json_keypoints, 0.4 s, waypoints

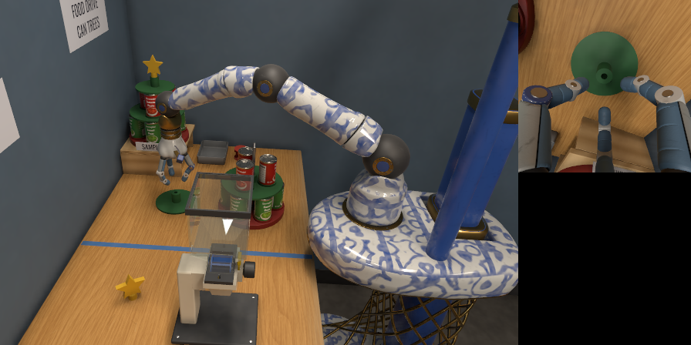R 640 -213 102, 0 -1 -100, 100 -5 0, 45, tips 0 -31 146, 27 16 146, -26 15 146. Base. Camera 375 856 797, -1 -85 -53, -100 -2 5
{"arm": {"points": [640.7, -212.0, 221.8, 607.6, -211.5, 101.9, 672.8, -214.5, 101.6], "thumb": [0.0, -30.7, 146.4], "index": [26.8, 15.6, 146.3], "middle": [-26.3, 15.1, 146.4]}, "base": [0.0, 0.0, 0.000]}

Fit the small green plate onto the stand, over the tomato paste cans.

{"arm": {"points": [639.6, -212.8, 150.0, 607.0, -212.4, 30.0, 672.5, -215.4, 30.1], "thumb": [0.0, -30.9, 146.5], "index": [27.1, 15.7, 146.4], "middle": [-26.6, 15.1, 146.5]}, "base": [0.1, -0.1, 0.000]}
